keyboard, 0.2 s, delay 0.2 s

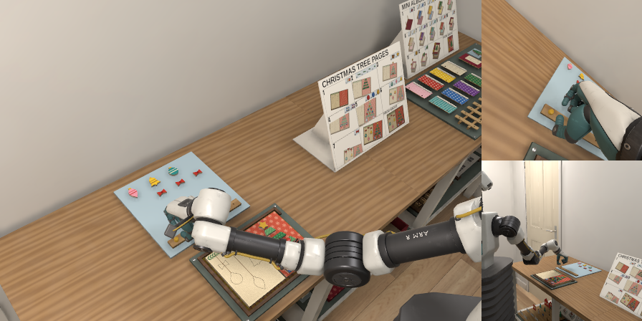R -72 967 688, 0 100 0, -67 0 74, 11, tips 18 28 107, 18 65 108, 6 44 74, -10 40 66, -22 39 59. Base. Camera 1008, 6 71 70, 100 -9 0

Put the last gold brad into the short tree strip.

> a4 f7 s4 x1
